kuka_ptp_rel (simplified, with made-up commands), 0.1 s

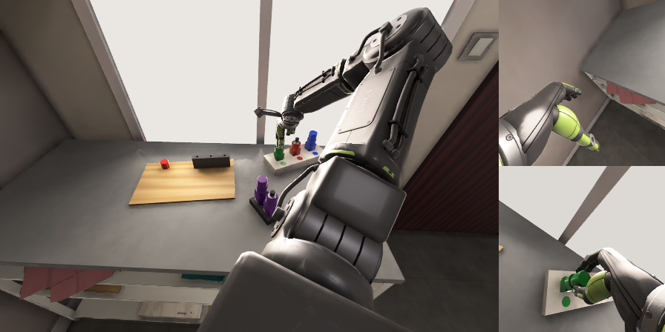R joints 16 121 -63 96 72 -28 81, 256 -717 114, 0 0 -100, 40 -92 0, 24, tips 15 27 124, 24 65 125, 6 66 125, -10 43 56, -22 42 51. L joints 66 18 -39 93 32 -105 40, 579 111 231, 0 0 -100, -100 0 0, 96, tips 15 12 123, 21 -106 124, 4 -106 125, -13 -107 122, -28 -104 102. Torso joints 373. Base. Head -63 41. Camera 60 -78 570, 35 -67 -66, -89 -46 0

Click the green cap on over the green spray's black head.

R: PTP_REL {A1 3.34, A2 -0.81, A3 -0.95, A4 -0.03, A5 -0.46, A6 -2.04, A7 -1.34}
R: GRIP(8.5)
